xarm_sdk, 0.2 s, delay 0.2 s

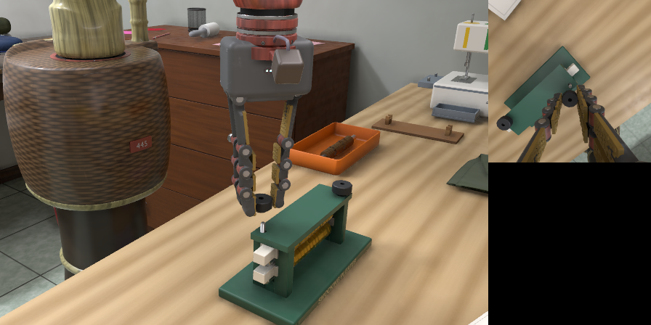R 736 -219 136, -1 0 -100, -57 -82 0, 25. Camera 1055 -620 383, -61 70 -38, 75 66 1
arm.set_servo_cartesian([735.8, -219.4, 135.9, 179.9, 0.3, -34.5])
arm.set_gripper_position(161)

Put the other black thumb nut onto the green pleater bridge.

arm.set_servo_cartesian([738.2, -221.5, 134.8, 179.8, 0.3, -33.3])
arm.set_gripper_position(108)
